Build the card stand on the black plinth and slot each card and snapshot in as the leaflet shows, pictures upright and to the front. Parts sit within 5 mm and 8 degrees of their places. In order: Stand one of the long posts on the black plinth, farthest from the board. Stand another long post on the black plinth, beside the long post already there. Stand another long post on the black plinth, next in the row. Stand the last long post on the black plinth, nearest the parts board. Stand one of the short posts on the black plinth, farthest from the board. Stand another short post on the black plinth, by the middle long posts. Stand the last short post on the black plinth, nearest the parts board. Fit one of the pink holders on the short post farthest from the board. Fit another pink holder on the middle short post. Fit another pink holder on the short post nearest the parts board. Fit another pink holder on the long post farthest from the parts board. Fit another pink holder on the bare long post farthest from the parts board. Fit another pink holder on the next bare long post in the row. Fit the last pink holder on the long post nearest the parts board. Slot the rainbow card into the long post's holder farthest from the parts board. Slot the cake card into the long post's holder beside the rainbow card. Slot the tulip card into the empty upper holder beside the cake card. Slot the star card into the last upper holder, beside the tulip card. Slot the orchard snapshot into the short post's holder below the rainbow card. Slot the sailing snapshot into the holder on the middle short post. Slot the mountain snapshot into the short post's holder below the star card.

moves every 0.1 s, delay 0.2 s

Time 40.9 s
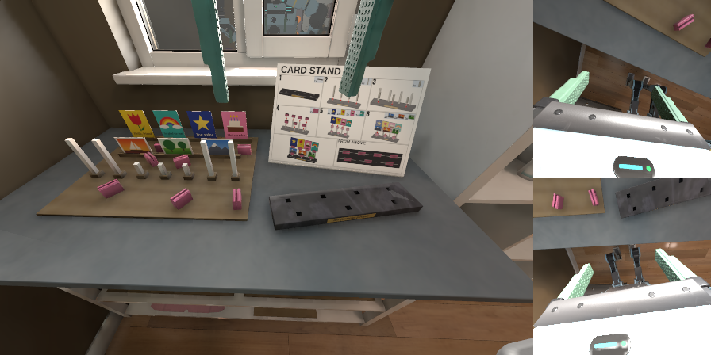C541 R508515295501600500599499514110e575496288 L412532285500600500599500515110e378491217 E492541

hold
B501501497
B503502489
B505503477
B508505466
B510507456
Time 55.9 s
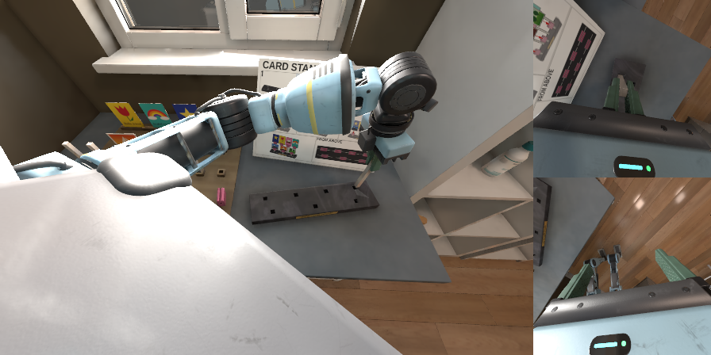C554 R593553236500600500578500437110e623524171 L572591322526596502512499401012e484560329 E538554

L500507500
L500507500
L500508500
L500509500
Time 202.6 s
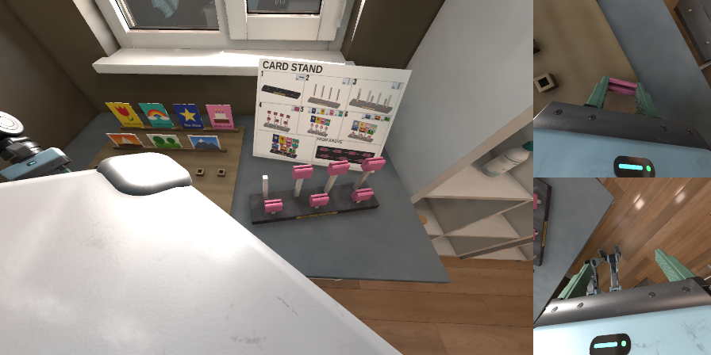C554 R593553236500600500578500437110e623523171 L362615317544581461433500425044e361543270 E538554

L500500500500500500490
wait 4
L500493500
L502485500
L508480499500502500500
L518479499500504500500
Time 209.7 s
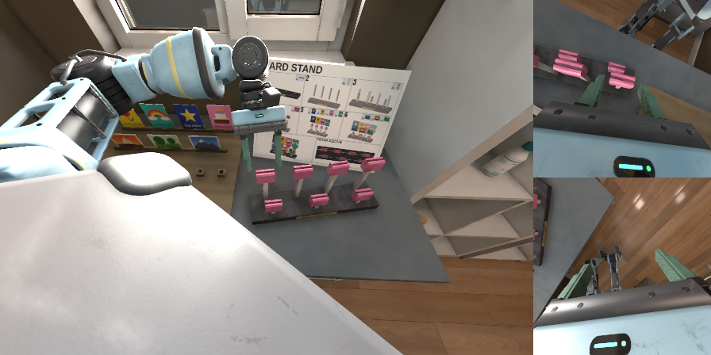C554 R593553236500600500578500437110e623523171 L501583316511580441401501483060e419546339 E538554

L466494531506486502500
L461497533507485503500
L459499534507484503500
L459500533507484503493
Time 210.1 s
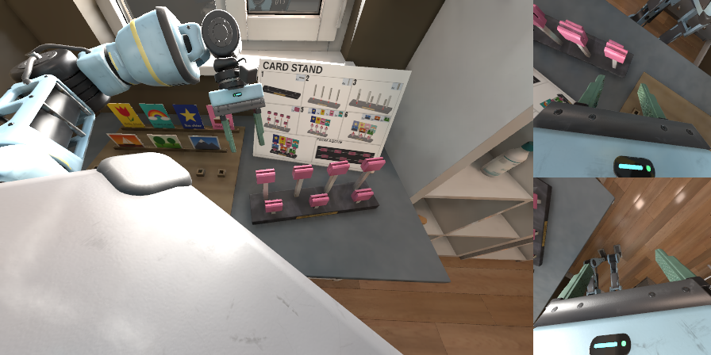C554 R593553236500600501578500437110e623523171 L490578329519585450406500466060e408543335 E538554

L458501533506484504500
L457501533506484505489
L458501532506484505500
L457502532506483505494
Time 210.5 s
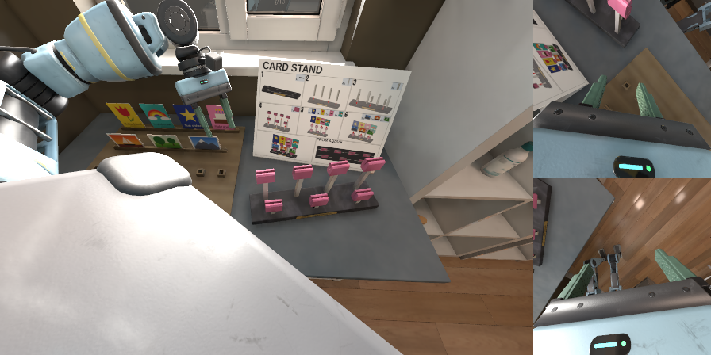C554 R593553236500600501578500437110e623523171 L472578344525590464417500444047e393541326 E538554

L457502532506484506500
L457502532505484506494
L457502533505484506500
L456503532505484507494
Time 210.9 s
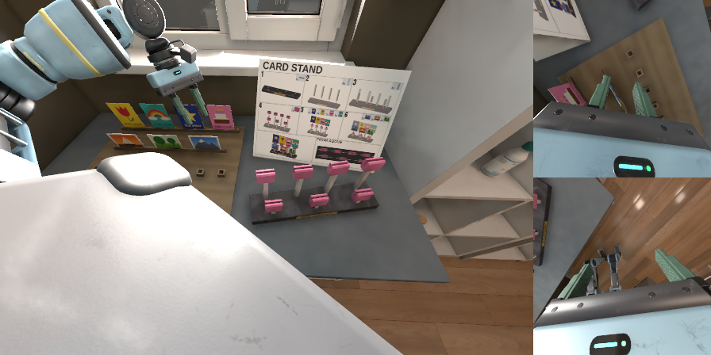C554 R593553236500600501578500437110e623523171 L453579359524595479434500425035e385540318 E538554

L456503531504484507500
L456503531503484507500
L456503532503484507500
L456503532503484507500
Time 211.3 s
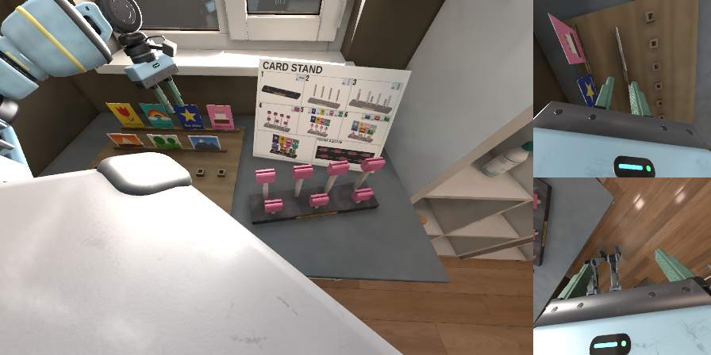C554 R593553236500600501578500437110e623523171 L434580373519598490454500411029e381539315 E538554

L456504531503484508500
L457505530502484508497
L460506528501485507500
L465508525501487507500
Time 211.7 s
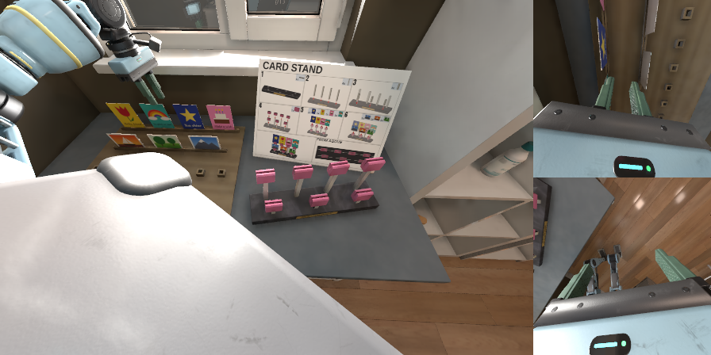C554 R593553236500600501578500437110e623523171 L414582387509600497477500403027e382539316 E538554

L476509518501490506500
L487509510501494504500
L495506505501497502500
L498502502
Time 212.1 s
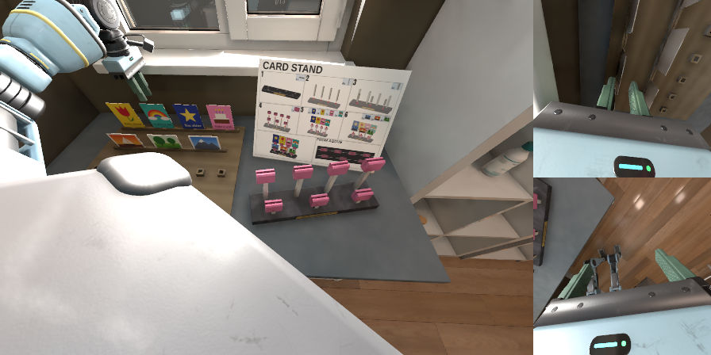C554 R593553236500600500578500437110e623523170 L400585396501600499495499400026e387541321 E538554

L500501501
hold
hold
L500500500
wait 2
L497502499
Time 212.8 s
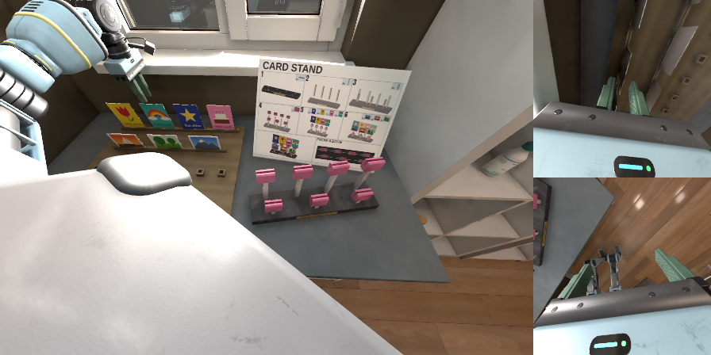C554 R593553236500600500578500437110e623523171 L400586397500600500496500400026e387541321 E538554

L495504498500501500500
L496507499
L499510500
L500515500
L500519500
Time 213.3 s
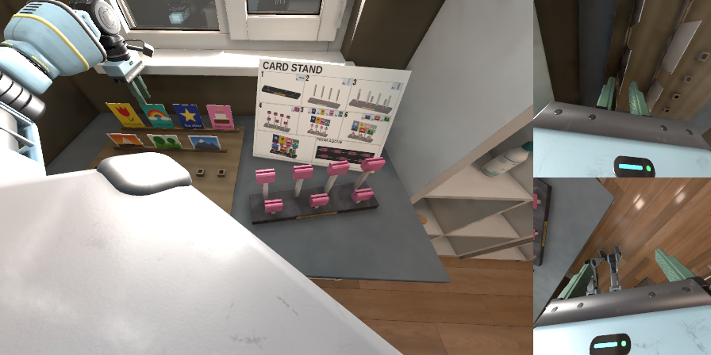C554 R593553236500600500578500437110e623523171 L398588397500600500495500400026e386541320 E538554

L500518501
L500515501
L500511500
L501507500
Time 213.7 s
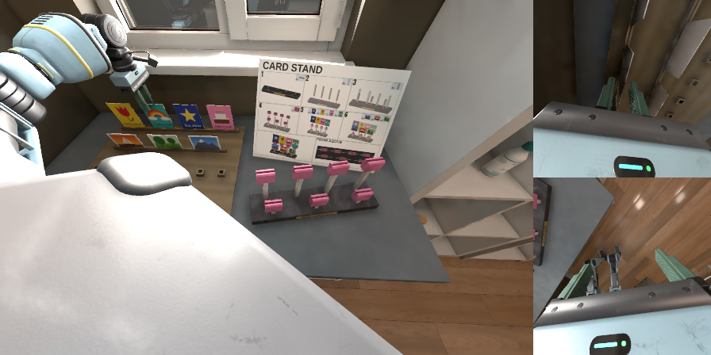C554 R593553236500600500578500437110e623523171 L398595397500600500495500400026e386542320 E538554

L500503500
hold
hold
L500500500500500500475
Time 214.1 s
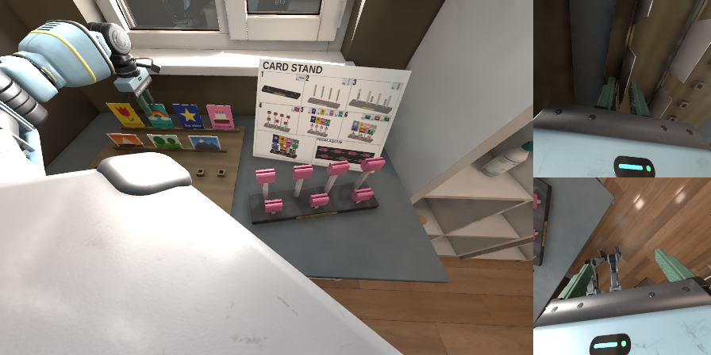C554 R593553236500600500578500437110e623523171 L398599397500600500495500400026e386542320 E538554

hold
hold
hold
hold
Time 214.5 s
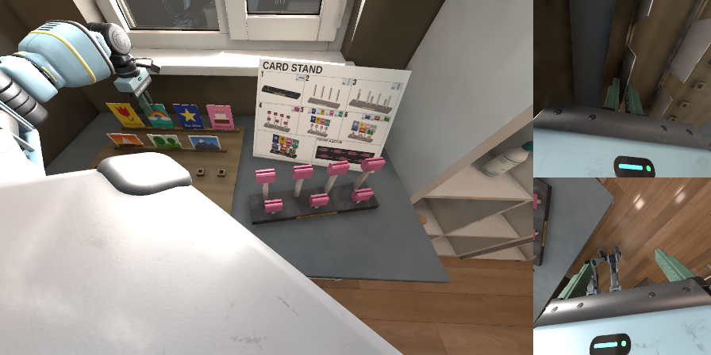C554 R593553236500600500578500437110e623523171 L398599397500600500495500400004e386542320 E538554

hold
L500492500
L501484499
L503479497
L508479493500499500500
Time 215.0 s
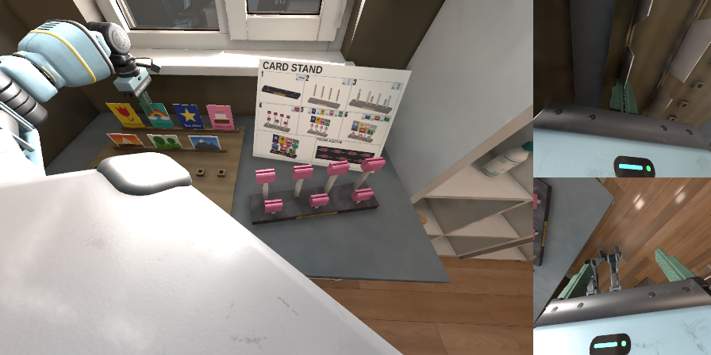C554 R593553236500600500578500437110e623523170 L398597397500600500495500400000e386542320 E538554

L519479486
L530479479499499500500
L537481475499499500500
L542482474500498500500
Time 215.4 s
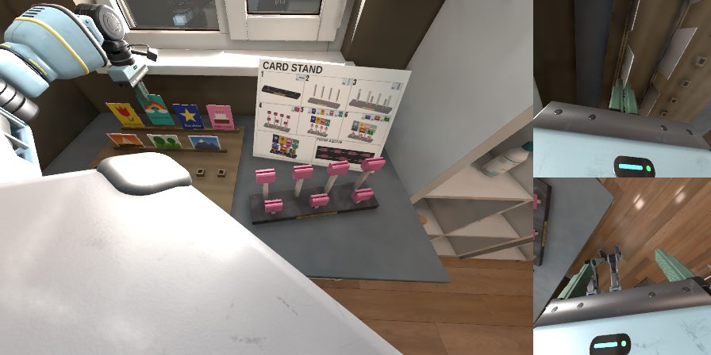C554 R593553236500600500578500437110e623523171 L404587392500600500496500400000e383540317 E538554

L545484474
L546485474499499500500
L547486474499499500500
L548486475499498500500
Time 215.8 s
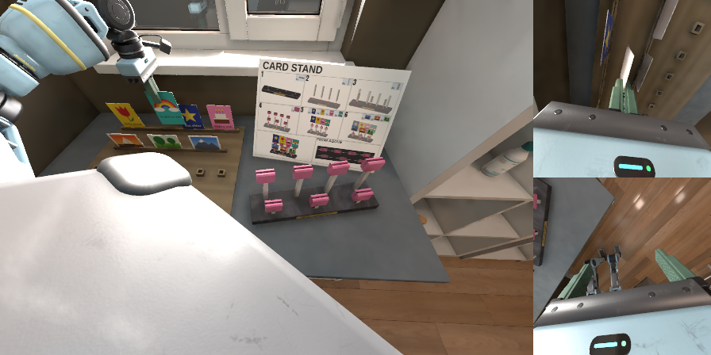C554 R593553236500600500578500437110e623523171 L420580382500600501498501400000e382539316 E538554

L548487475
L548488476499499499500
L548488477500499499500e519502518
L548488477500498500500e524500520
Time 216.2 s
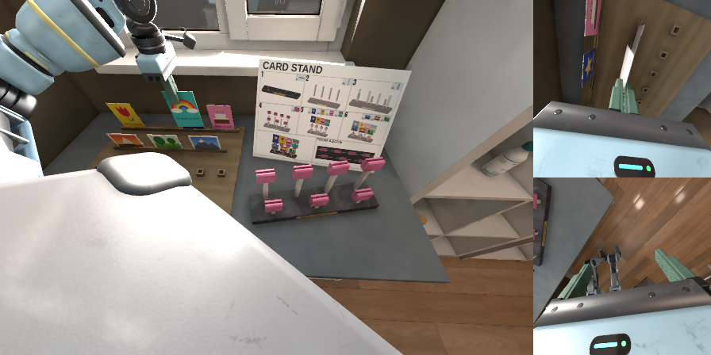C554 R593553236500600500578500437110e623523171 L443573369500600500501500400000e388541322 E538554

L548489477e528501521
L549490478499499500500e532502522
L549490479e534497521
L549490479500499500500e535491519
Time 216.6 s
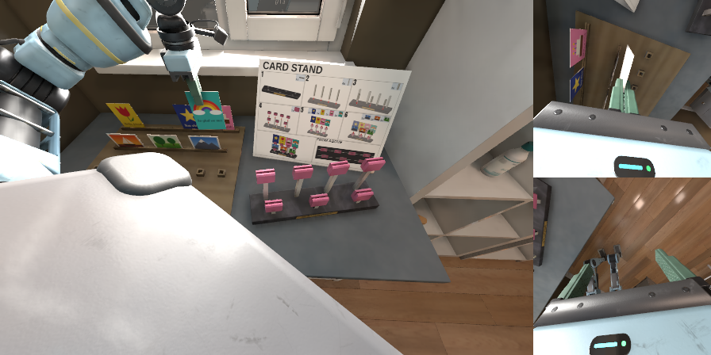C554 R593553236500600500578500437110e623523171 L461569360500600501503501400000e396541328 E538554

L549489479500498499500e535482516
L550490479e536477514
Re500500499 L550491480500499500500e539476511
L550491480500498500500e543475509
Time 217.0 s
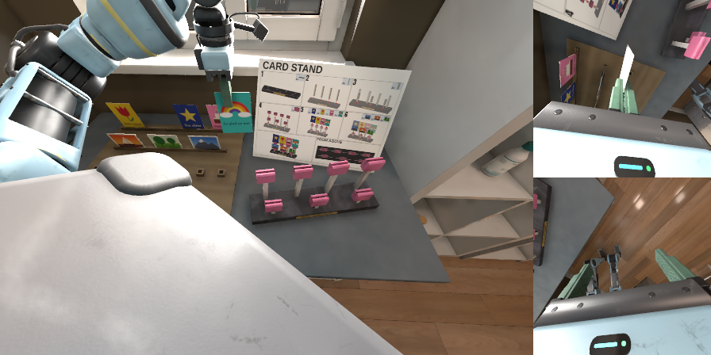C554 R593553236501600500578500437110e623523171 L483565351500600500505500400000e412537336 E538554

L550490481e545480507
L550491482500499499500e546486505
L551493482499499499500e546483501
L551493482500498500500e547480497
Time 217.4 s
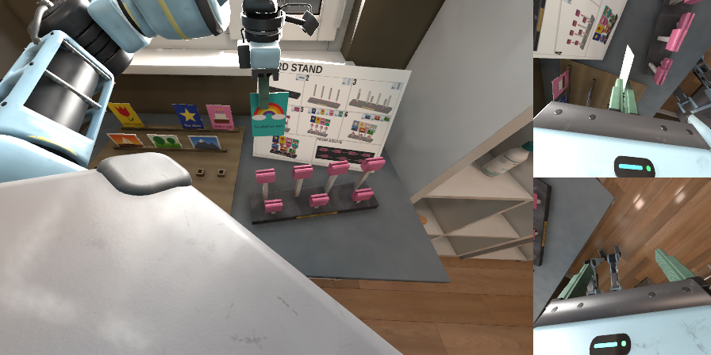C554 R593553236501600500578500437110e623523171 L507560341500600500507500400000e436526341 E538554

L551492483e550483494
L551493483500499499500e549489492
L552494484500499499500
L552495485500498499500
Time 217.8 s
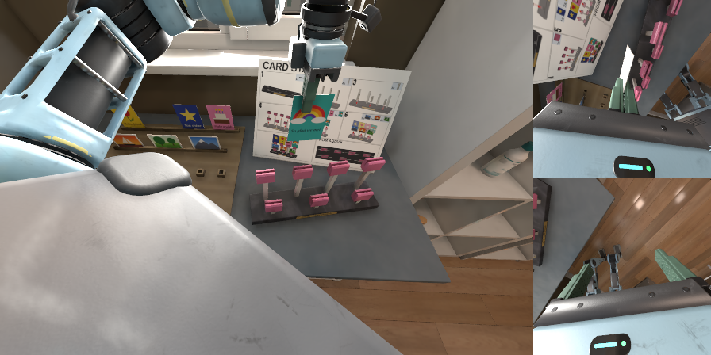C554 R593553236500600500578500437110e623523171 L530557333499600500509500400000e457518338 E538554

L552496486
L552497488500499499500
L549500490e547495475
L544502492501499500500
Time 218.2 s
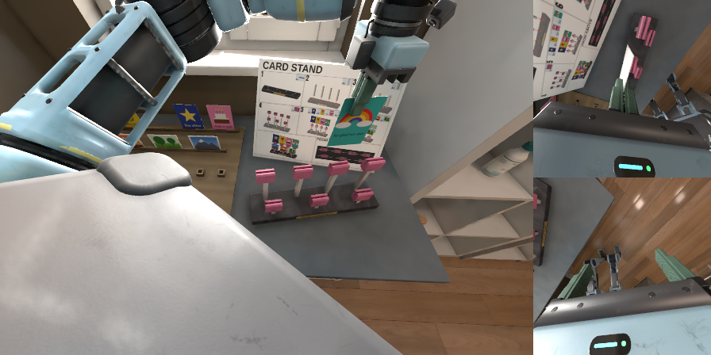C554 R593553236501600500578500437110e623523170 L550555326500600500512500401000e474517333 E538554

L532504495
L519507498500499499500
L508505501
L503502501
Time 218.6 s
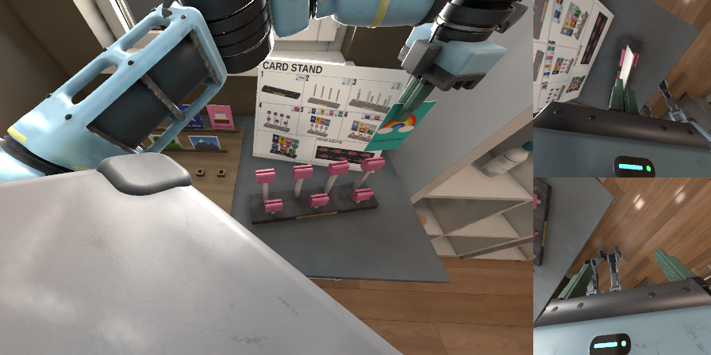C554 R593553236500600500578500437110e623523171 L568556322499600500513500401000e492516322 E538554

L501501500
hold
hold
hold
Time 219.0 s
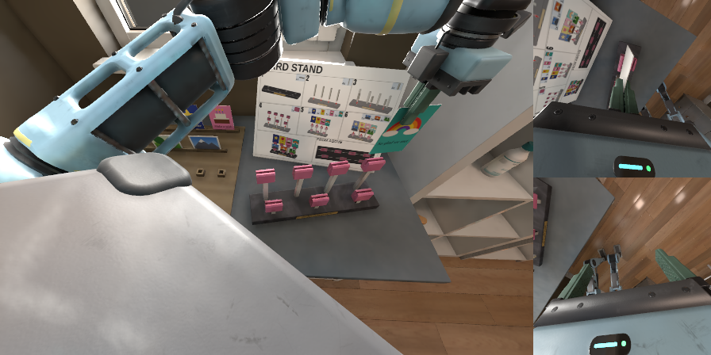C554 R593553236500600500578500437110e623523170 L571557322500600500514500401000e494517321 E538554

hold
L495502499
L490505497501499499500
L492509498
L497512500
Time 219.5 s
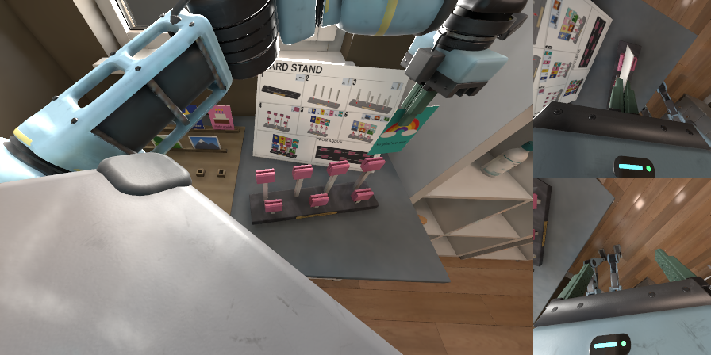C554 R593553236500600500578500437110e623523170 L568558322501600500514500401000e492517323 E538554

L501511500
L501508500
L500507500
L499507500
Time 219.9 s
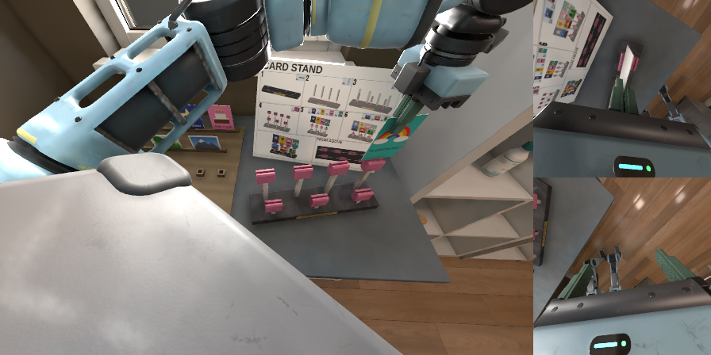C554 R593553236500600500578500437110e623523170 L568562322501600501514500401000e491519324 E538554

L500507500
L500508500
L500508500
L500507501
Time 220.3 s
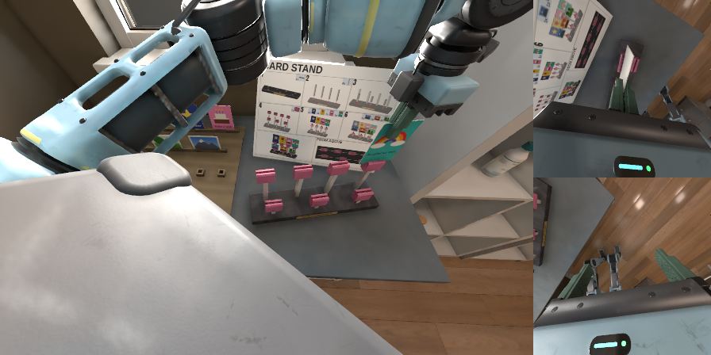C554 R593553236500600500578500437110e623523170 L568565321501600500514500401000e491521325 E538554

hold
hold
L500502500499500501517
hold
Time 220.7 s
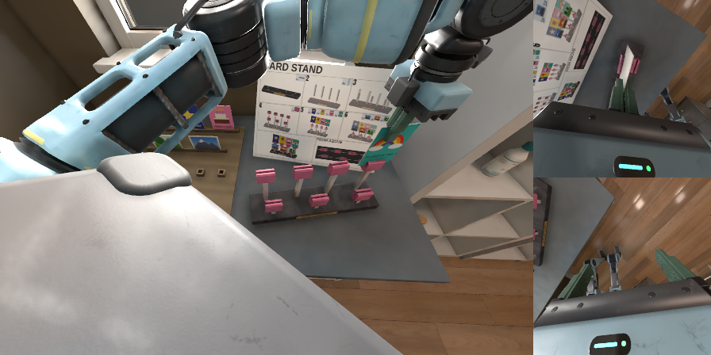C554 R593553236500600501578500437110e623523171 L568567322502600501514500401000e490522326 E538554

L500502500500500500500
hold
hold
hold
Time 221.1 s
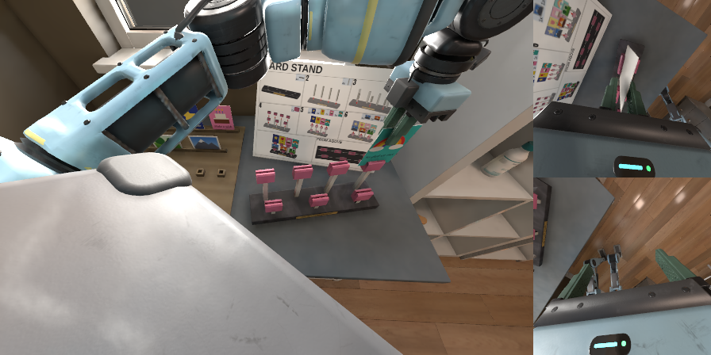C554 R593553236500600500578500437110e623523170 L568568322501600500515500401018e490523326 E538554

L500492500
L500484500
L499477499e501485495
L497474500
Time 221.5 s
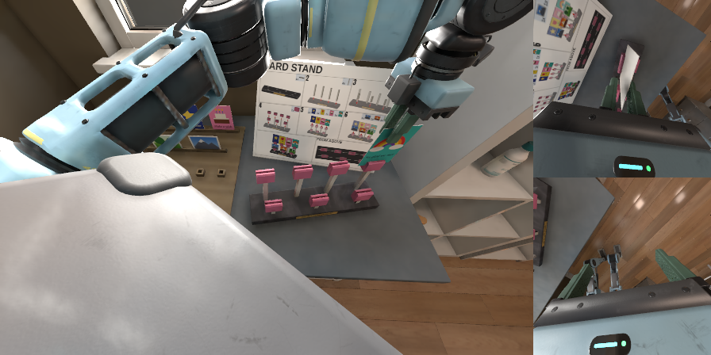C554 R593553236500600500578500437110e623523170 L568565322501600500515500401018e490522325 E538554

L490477506500501500500
L480484513
L468492521500501500500
L460497526500502500500
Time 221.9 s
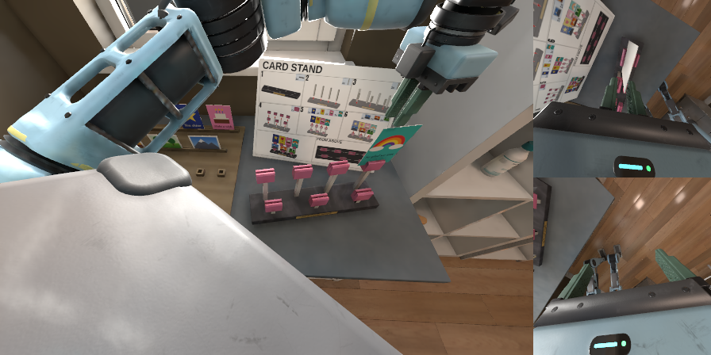C554 R593553236500600501578500437110e623523171 L565555324501600500514500401018e489516325 E538554

L455501528499502501500e457503521
L455504529499502501500e456503518
L456506529500502500500e457504515
L455508529500502500503
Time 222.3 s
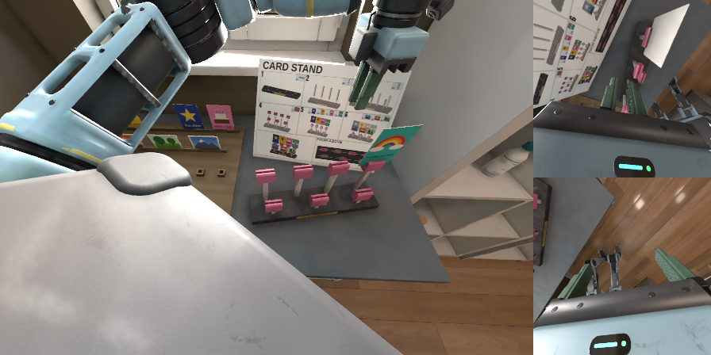C554 R593553236500600501578500437110e623523170 L547554335501600500511500401018e474517333 E538554

L455508528500502501500
L456509528500502501503
L456511528500502500500
L456512528500502500500e461509503
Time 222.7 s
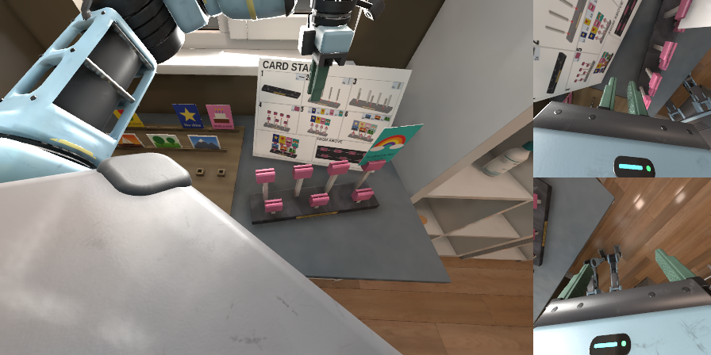C554 R593552236500600501578500437110e623523170 L528557348501600500508500400021e455520339 E538554

L456512528500502501500e462507500
L457512528500502501503e466509499
L457514528500503500500e468510498
L457514528e468509496
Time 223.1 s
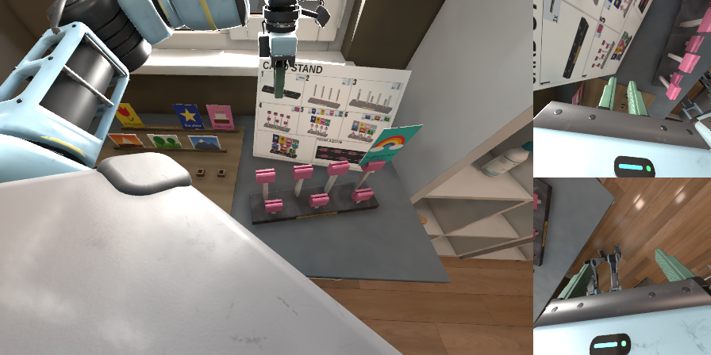C554 R593553236500600501578500437110e623523170 L506564362501600500505500400024e434526341 E538554

L457514528500502500500e471509495
L457515528500502501500e473510494
L457517528500502501500e476509494
L457517528500502500500
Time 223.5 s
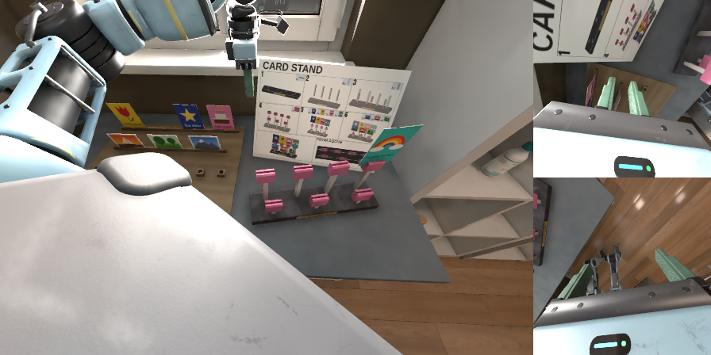C554 R593553236500600500578500437110e623523170 L490569373501600500501500400024e423529339 E538554

L458518527500502500500
L459520526
L462521524501502500500
L468521521
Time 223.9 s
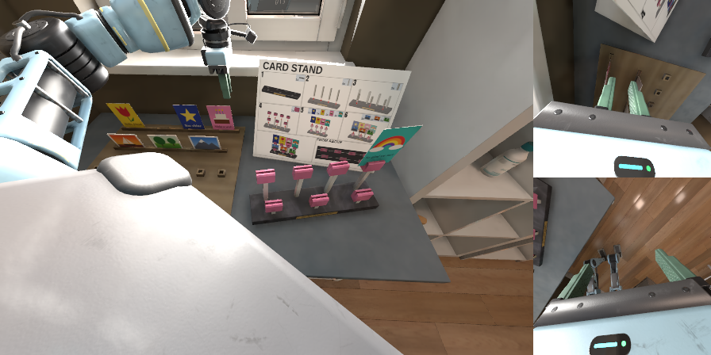C554 R593553236500600501578500437110e623523170 L469578387500600499498499400024e412534336 E538554

L478517515500501500500
L488513508
L495508503
L498503501
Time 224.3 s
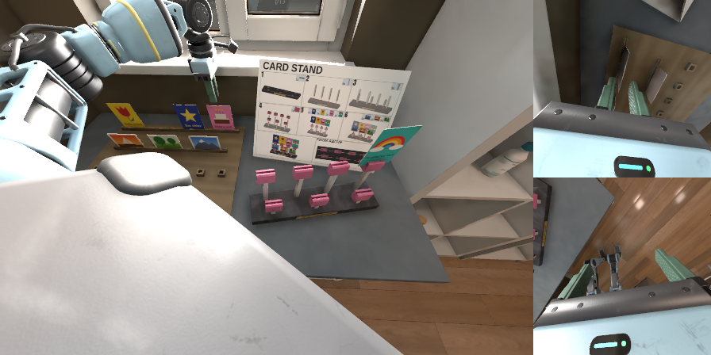C554 R593553236500600500578500437110e623523170 L459585393500600499496499400024e409537335 E538554

hold
hold
L500500500
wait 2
L506502499500501500500
L512504499
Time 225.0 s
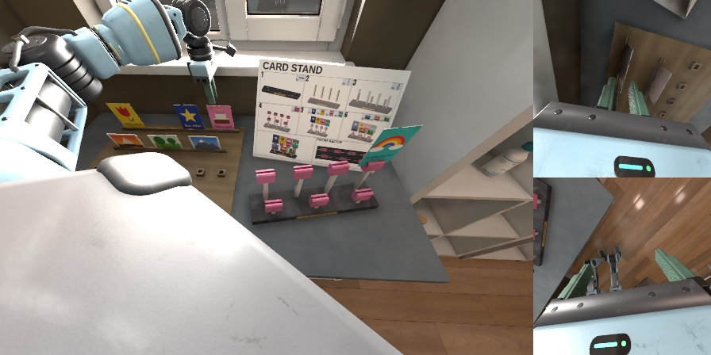C554 R593553236500600500578500437110e623523170 L458587394500600500496500400024e408538335 E538554

L509507499
L503509500e500498500
L500514500
L500517500
